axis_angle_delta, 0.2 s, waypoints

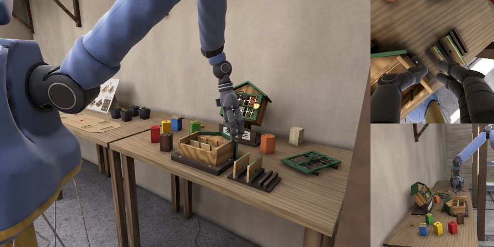R 313 -764 156, -16 -21 -96, -94 -28 22, 19, tips 0 -22 176, 15 20 178, -15 20 178. Base. Camera -648 -688 480, 95 12 -28, 13 -99 -1

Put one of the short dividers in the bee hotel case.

position: -2.3 -3.8 -0.4; rotation: 0.41 -0.06 0.91 16.9; gripper: 1.9; thumb: 0.0 0.0 0.0; index: 0.0 0.0 0.0; middle: 0.0 0.0 0.0
base: 0.0 0.0 0.0
